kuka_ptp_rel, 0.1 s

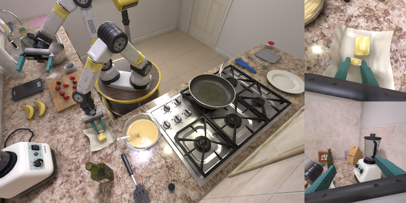R joints 37 -17 -20 135 81 74 39, 438 -307 1282, 90 42 -10, 43 -86 26, 110. L joints -21 32 12 118 -60 45 -61, 552 -1 931, 33 27 -91, 63 -77 0, 31. Camera 844 415 1732, -58 -14 -80, -21 98 -2

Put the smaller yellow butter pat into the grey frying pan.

L: PTP_REL {A1 -0.06, A2 -0.13, A3 0.07, A4 0.07, A5 0.11, A6 0.09, A7 -0.01}
L: GRIP(30.1)
